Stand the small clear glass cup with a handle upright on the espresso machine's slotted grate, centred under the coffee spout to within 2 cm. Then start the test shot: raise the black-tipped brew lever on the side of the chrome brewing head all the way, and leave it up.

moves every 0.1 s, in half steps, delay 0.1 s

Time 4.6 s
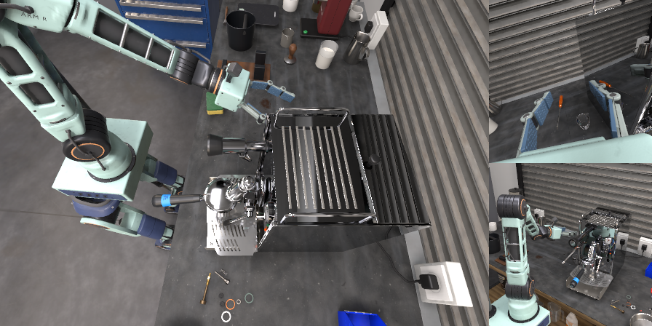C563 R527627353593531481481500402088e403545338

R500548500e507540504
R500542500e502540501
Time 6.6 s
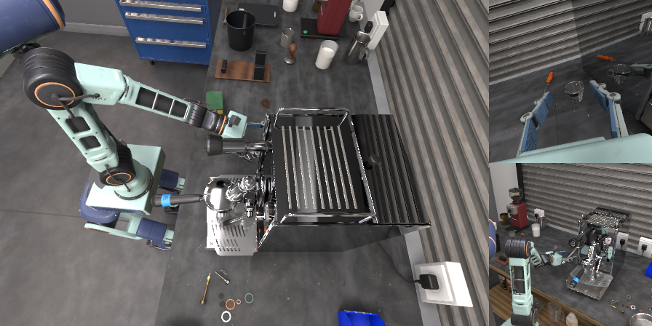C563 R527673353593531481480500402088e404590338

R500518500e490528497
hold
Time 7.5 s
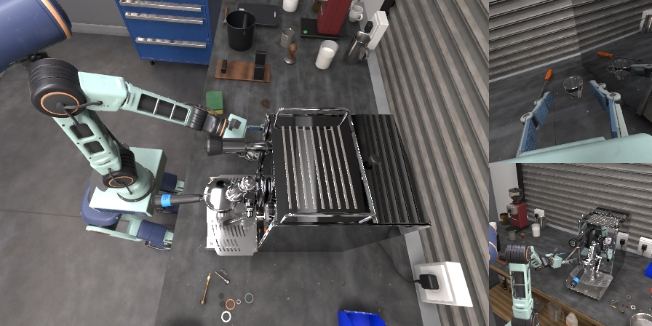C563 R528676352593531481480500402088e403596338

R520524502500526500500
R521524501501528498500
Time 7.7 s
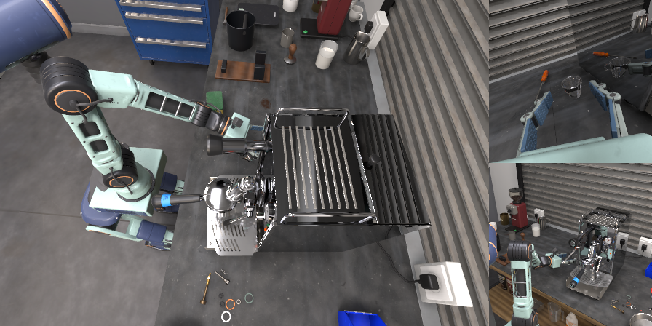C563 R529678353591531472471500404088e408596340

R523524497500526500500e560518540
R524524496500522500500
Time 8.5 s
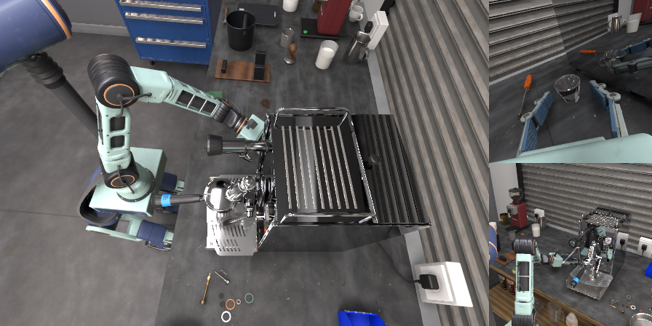C563 R539685349583531455452500412088e426602350

hold
R500500500500500500460
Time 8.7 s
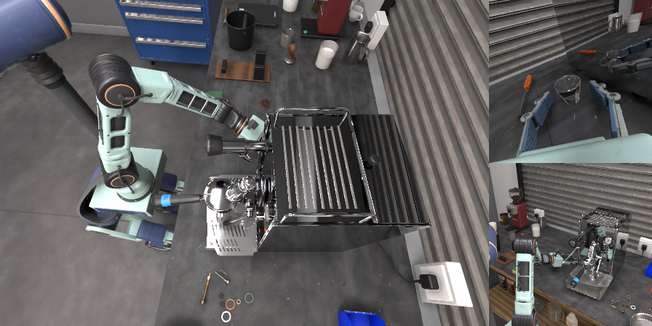C563 R539685349584531455452500412088e426602350

R500500500500500500460
R500500500500500500460
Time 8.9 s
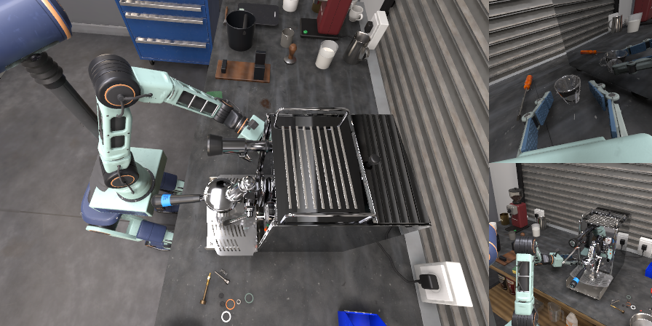C563 R539685349584531455452500412081e426602350

R500500500500500500460
R500500500500500500460
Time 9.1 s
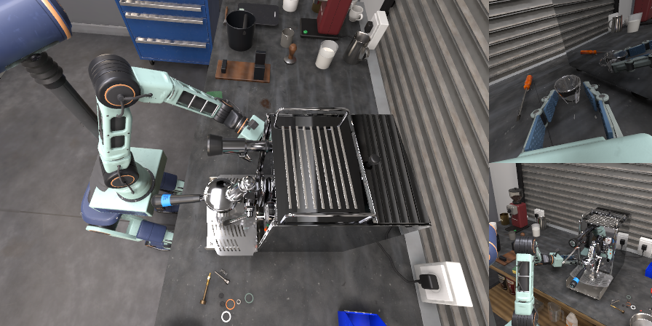C563 R539685349584531455452500412055e426602350

R500500500500500500460
R500500500500500500490
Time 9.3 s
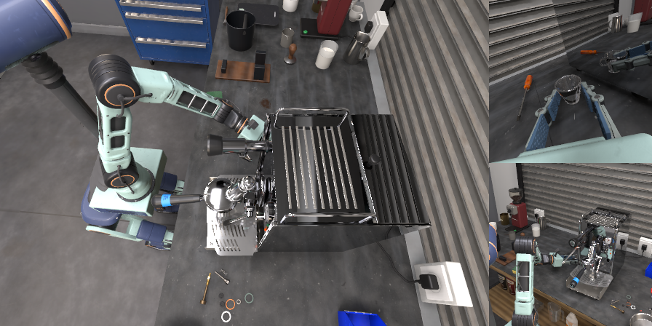C563 R539685349584531455452500412050e426602350

R500500500500500500490
R500500500500500500490
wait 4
R496478500
R490454501
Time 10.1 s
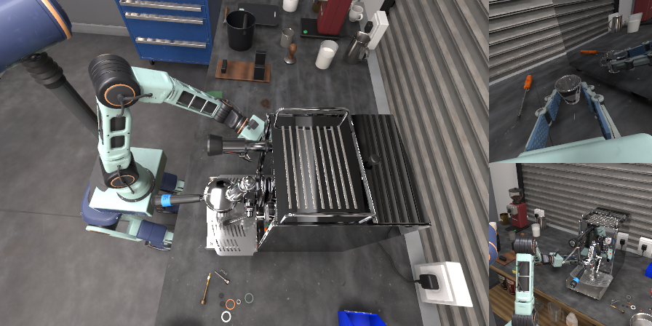C563 R539685349583531455452500412050e426602350

R472438504
R455442506501502498500
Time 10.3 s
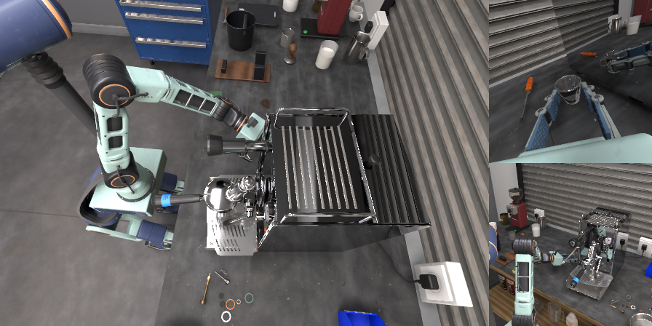C563 R538681349584531455452500412050e423601348

R429454509503506499500
R412472510503508502500
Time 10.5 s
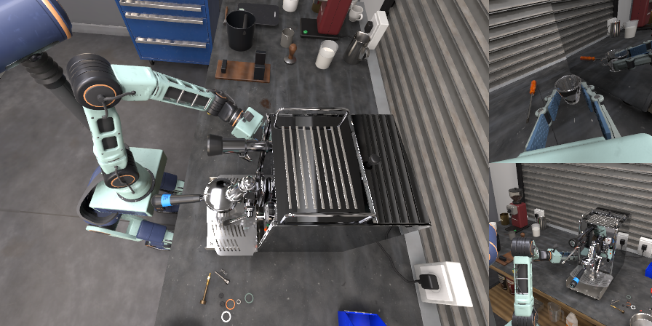C563 R533674350584531455452501412050e416599345

R402482511503508502500
R402486511502508501500
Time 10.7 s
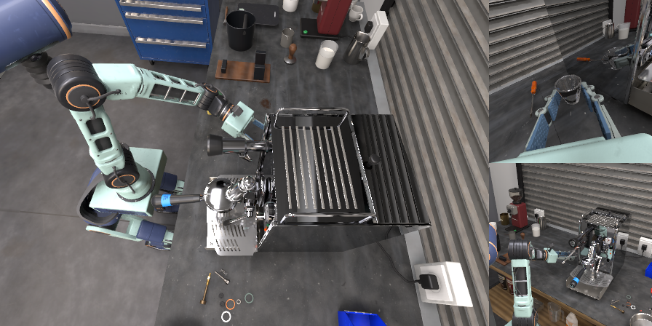C563 R524671351582533454450502413050e408597342

R400486512503510502500
R400486512503510502500
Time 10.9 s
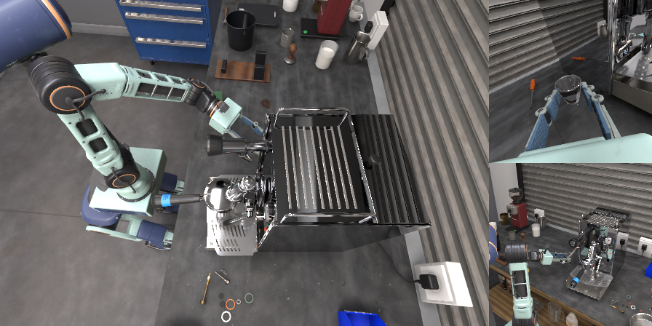C563 R513669353581533452448502414050e402596339

R400486512503510502500
R400486512503508502500
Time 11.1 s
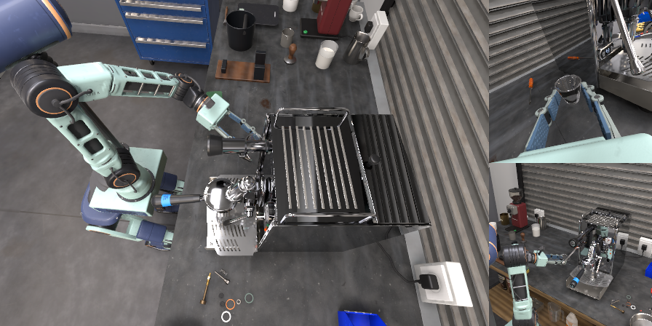C563 R502668354579534450446503416050e395596336

R400484508503508502500
R401484501505510503500
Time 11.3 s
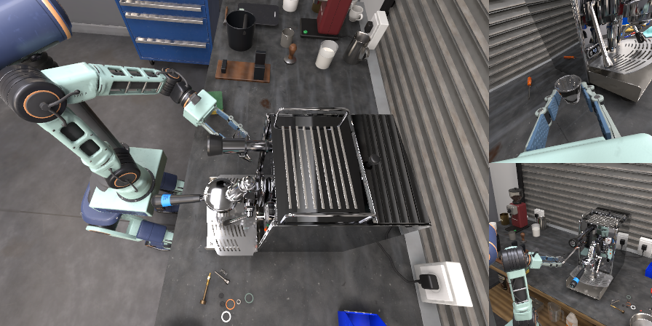C563 R491666355578535449444504417050e390596332

R407480488507510504500
R414476472508510502500
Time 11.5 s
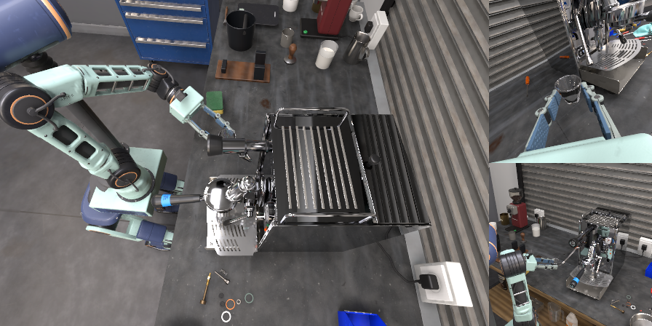C563 R481664355576537447442505419050e384597328

R436472448508508502500e440524429
R462470428509508505500
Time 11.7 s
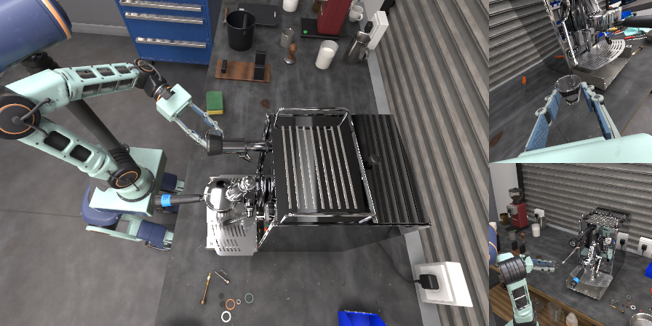C563 R471662353575539446439507421050e378598322

R483472415509506505500
R495472415508504502500
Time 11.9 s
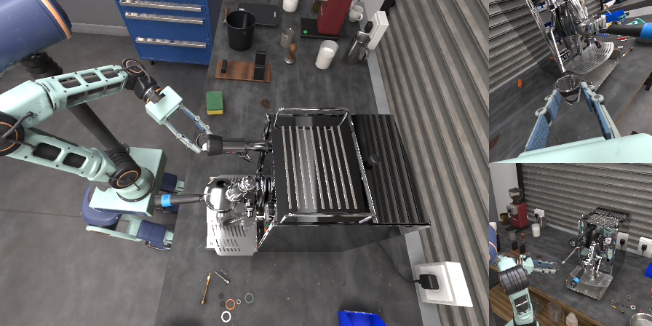C563 R467659345573543446437509423050e370602313

R501478428506504501500
R501484447504504500500
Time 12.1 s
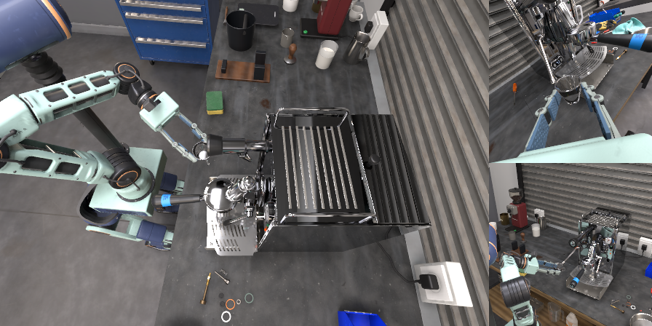C563 R466656336571545447436510424050e363607305

R500490472
hold
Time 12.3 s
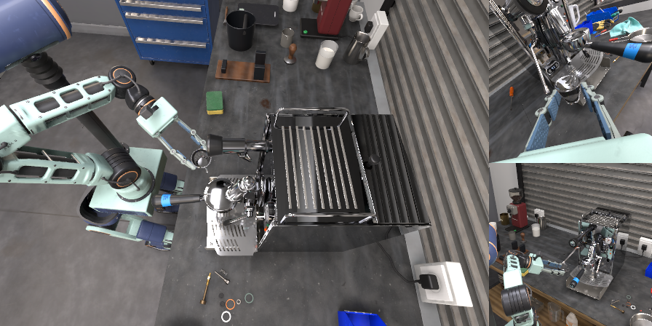C563 R466654330570547447435512425050e360610302

R500500500500500500500
hold
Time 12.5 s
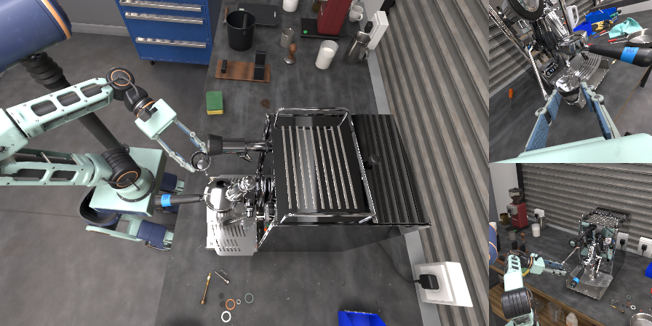C563 R466653329570547447435512425050e359610301

hold
R515504483506500501500
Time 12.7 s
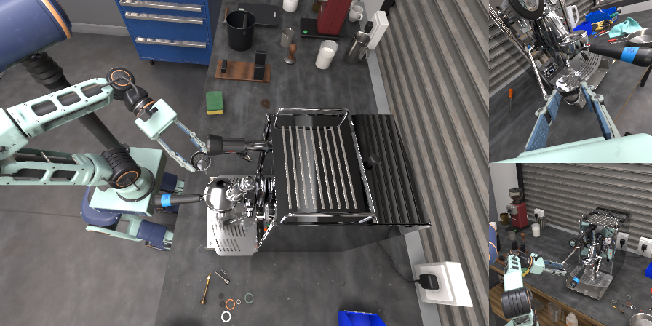C563 R466653329570547447435512425050e359610301

R530508465512502503500
R544510450519502507500
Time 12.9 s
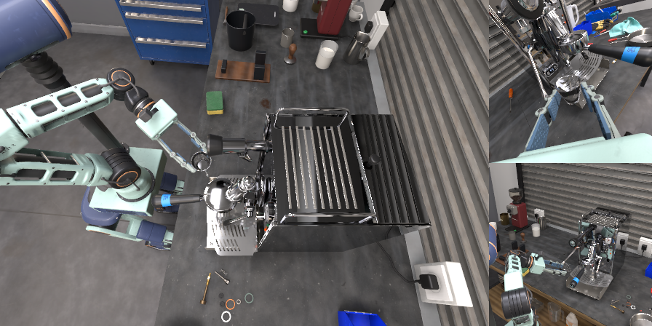C563 R468654328570548447435513425050e358611301

R551510446524504507500e508504486
R550510451525506508500
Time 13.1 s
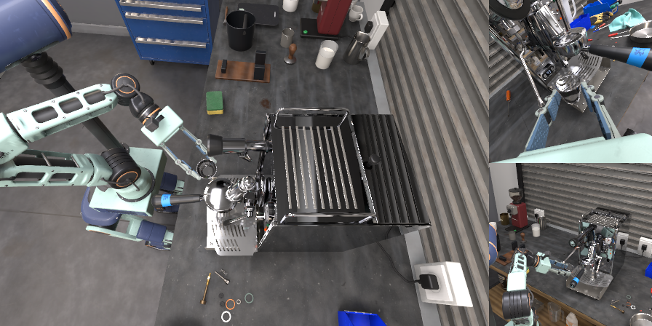C563 R472655322568554450434516427050e358611300

R545508464524506510500
R541504471526508511500
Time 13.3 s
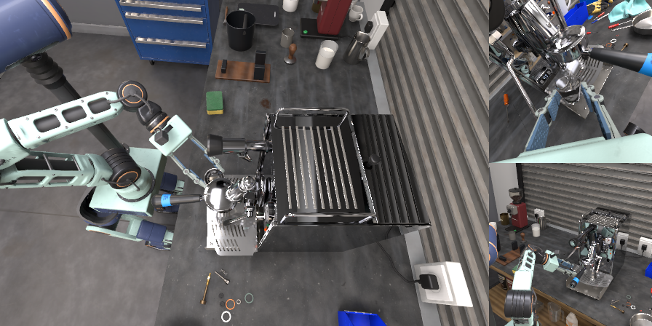C563 R478656317565561455431521430050e360611299

R541504474526510511500
R533504476516510508500
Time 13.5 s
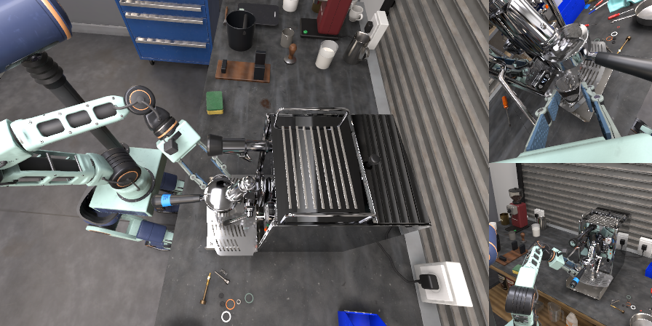C563 R482657314560569459428524434050e363609300

R526502476502506504500
R516502477488504497500
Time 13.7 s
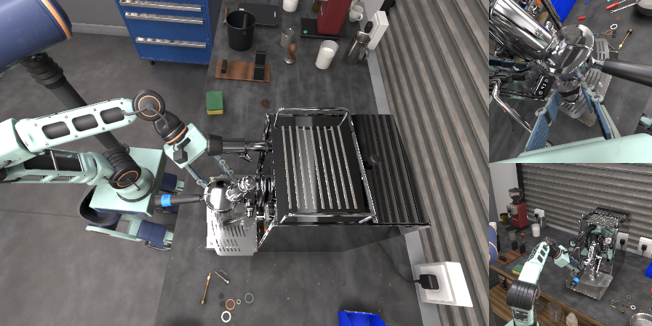C563 R486658311556574462425526439050e367607301

R509504477475502492500
R503504483467500489500
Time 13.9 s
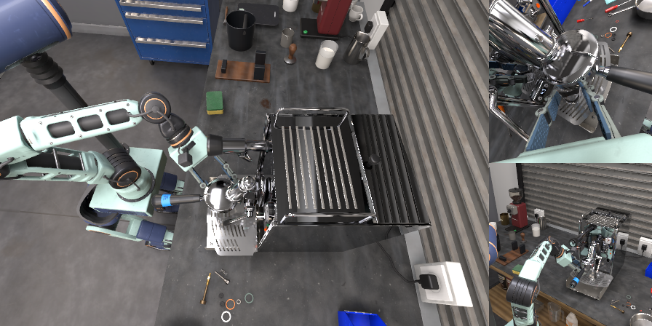C563 R488658308556572459424524439050e368606303

R503504488464500490500
R503506490464500490500
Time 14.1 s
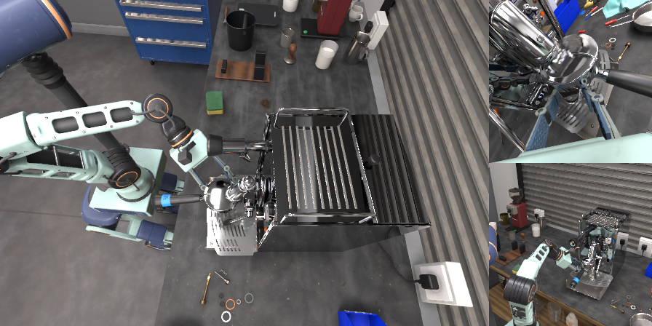C563 R489658306558564451425520437050e368605306

R503506490464500490500
R503508490464500490500
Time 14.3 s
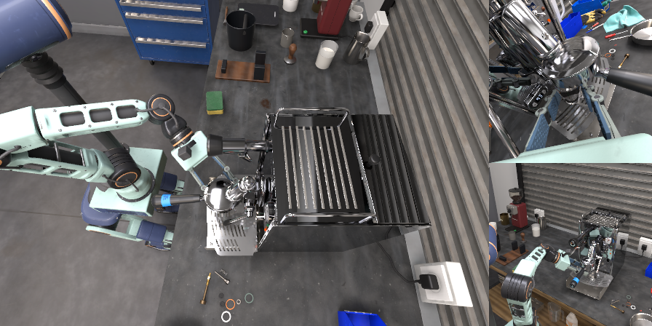C563 R489659305560555442425514435050e369604309

R503510490466500491500
R502510492474500494500
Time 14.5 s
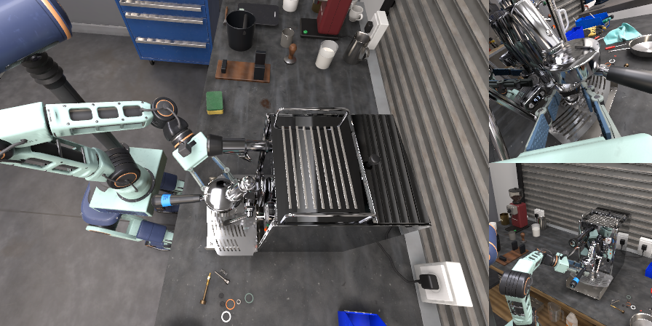C563 R490660304562544435426507433050e371602313

R501508494481498496500
R499508497
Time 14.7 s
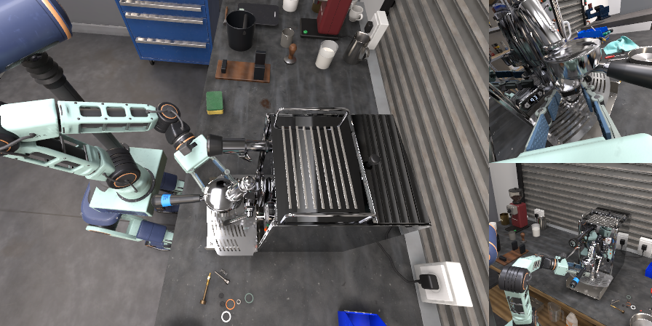C563 R490661303564535431426502433050e373600316

R498510499498500499500
hold
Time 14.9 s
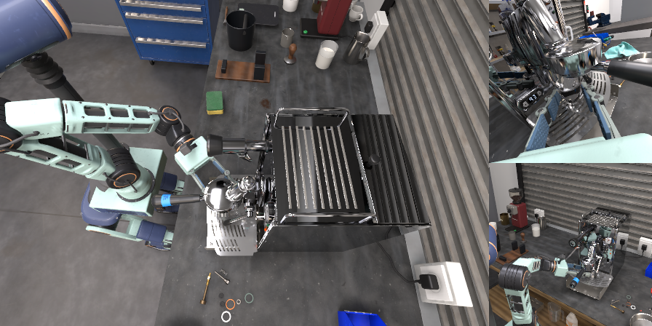C563 R490661303565531430427500432050e374600317

R501508498
hold
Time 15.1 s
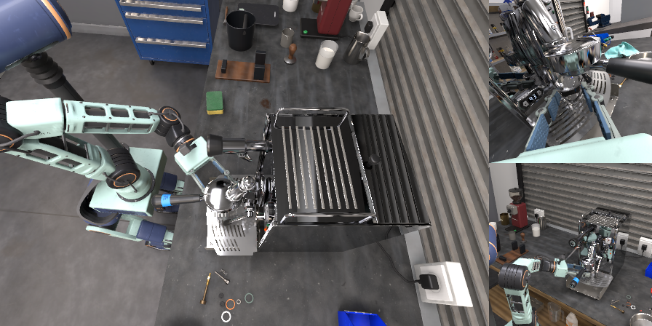C563 R490662303565530430427501432049e375600317

hold
R498504499501500503518
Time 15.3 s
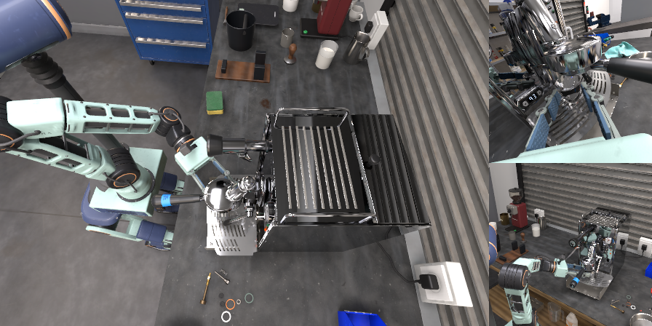C563 R490662303565530430427501432049e375600318

hold
hold
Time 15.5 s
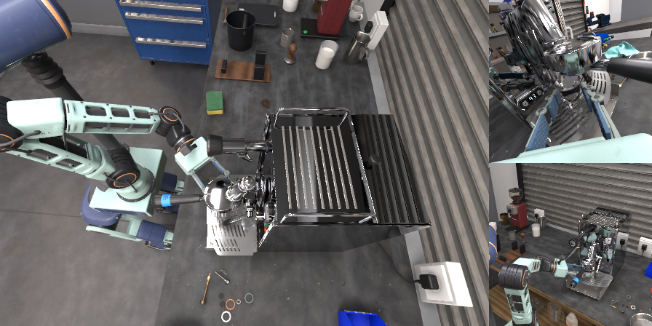C563 R490662303565530430427501432049e375600317

hold
hold
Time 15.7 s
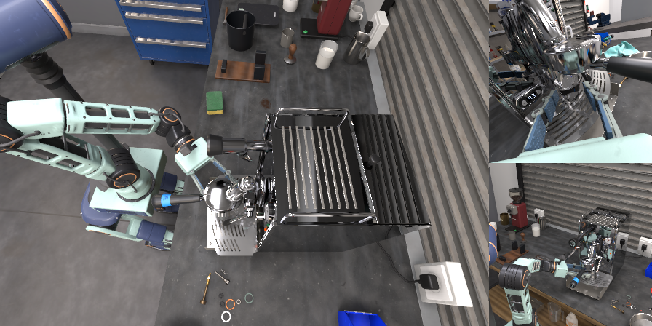C563 R490662303565531430427500432066e375600317

hold
R500500500503500499500
